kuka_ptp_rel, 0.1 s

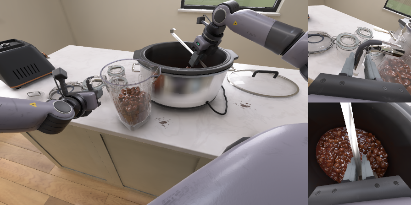R joints 93 69 -80 82 -95 80 12, 536 -478 169, 40 1 -92, 1 -100 0, 16. L joints 114 1 -137 93 9 -37 -42, 588 -53 130, 79 -48 -38, -49 -87 8, 29. Torso joints 422. Camera 131 -42 439, 65 -37 -67, -50 -87 0

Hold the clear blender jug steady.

R: PTP_REL {A1 -1.04, A2 0.21, A3 -0.08, A4 0.12, A5 -0.15, A6 -1.92, A7 0.04}
R: GRIP(0.0)
L: PTP_REL {A1 -0.01, A2 -0.09, A3 -0.01, A4 -0.10, A5 0.08, A6 0.05, A7 -0.03}
L: GRIP(0.1)
